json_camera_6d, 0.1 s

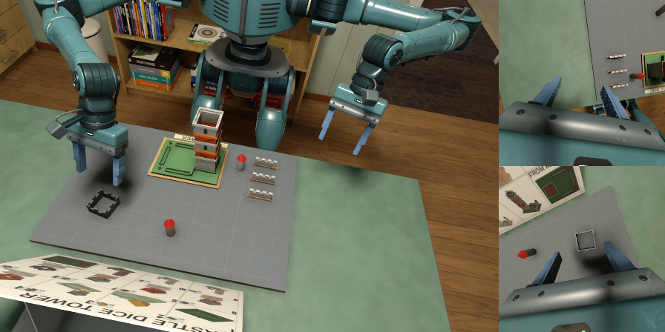R -327 14 706, -21 83 52, -94 -32 14, 80. L 210 -57 751, -28 83 49, -87 -43 24, 74. Base. Camera 1520, 10 -63 -77
{"right": {"position": [-0.327, 0.014, 0.706], "rotation": [-0.283, 0.454, -0.845, -0.937, -0.321, 0.141], "gripper": 0.080}, "left": {"position": [0.210, -0.057, 0.751], "rotation": [-0.414, 0.354, -0.838, -0.867, -0.435, 0.245], "gripper": 0.074}, "base": [0.000, 0.000, 0.000]}

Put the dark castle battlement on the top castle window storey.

{"right": {"position": [-0.340, 0.045, 0.734], "rotation": [-0.295, 0.434, -0.851, -0.931, -0.332, 0.153], "gripper": 0.080}, "left": {"position": [0.210, -0.057, 0.751], "rotation": [-0.414, 0.355, -0.838, -0.867, -0.435, 0.245], "gripper": 0.074}, "base": [0.000, 0.000, 0.000]}
